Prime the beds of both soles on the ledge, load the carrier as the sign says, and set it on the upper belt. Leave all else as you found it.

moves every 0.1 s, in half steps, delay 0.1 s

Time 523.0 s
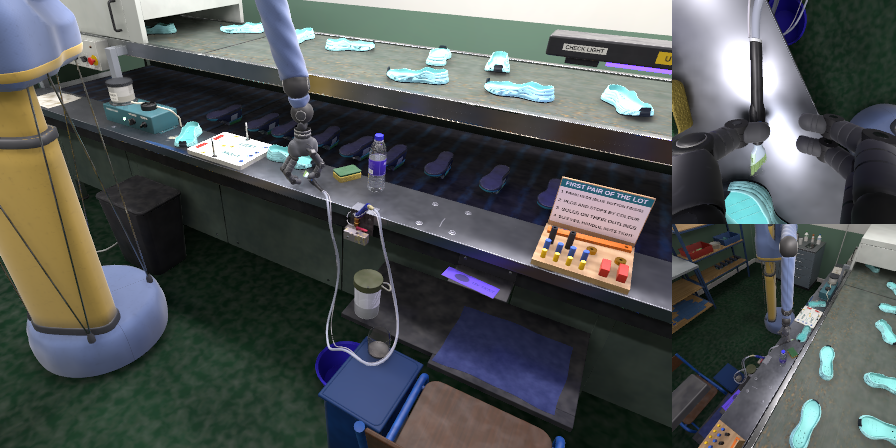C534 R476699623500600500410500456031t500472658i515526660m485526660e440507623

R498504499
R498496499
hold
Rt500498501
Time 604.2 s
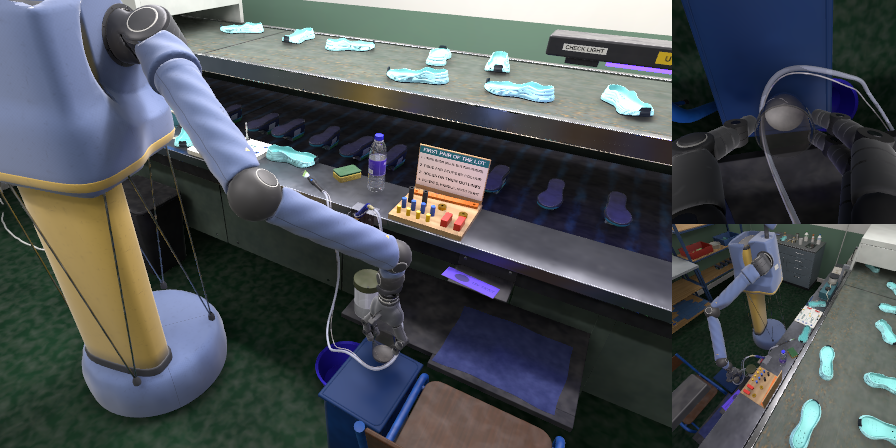C534 R541775493500600500431500572069t500453676i515545678m485545678e455626470

R513496480498500499500e505520516
R511496483e509514516
R509498487
R507498492
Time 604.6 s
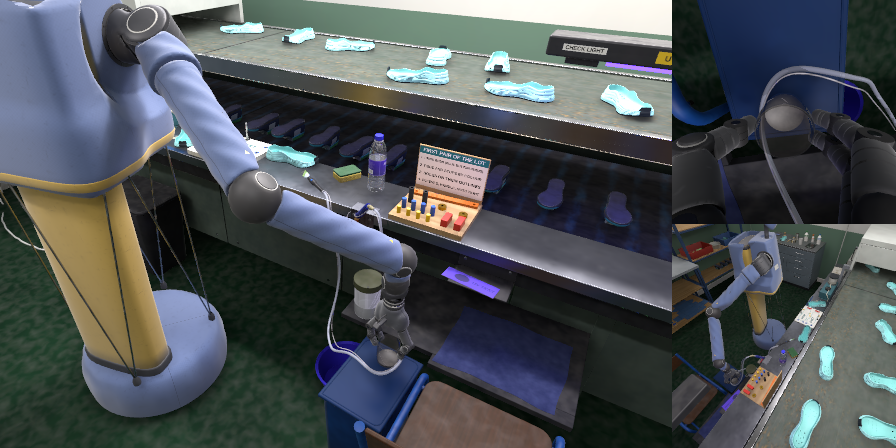C534 R544775489500600500431500572069t500453676i515545678m485545678e455628471

R502500496
hold
hold
hold
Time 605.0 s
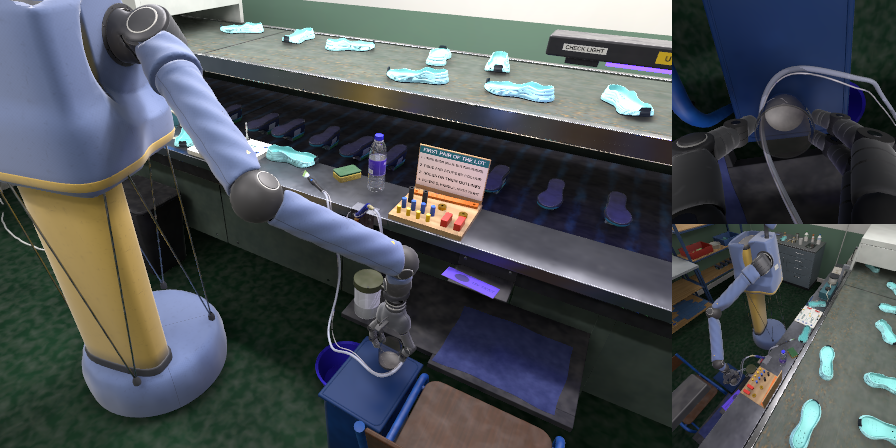C534 R545776488500600500431500572069t500453676i515545678m485545678e455628472

hold
hold
Rt500503500i500498500m500498500
R499498502t500500501i500499500m500499500
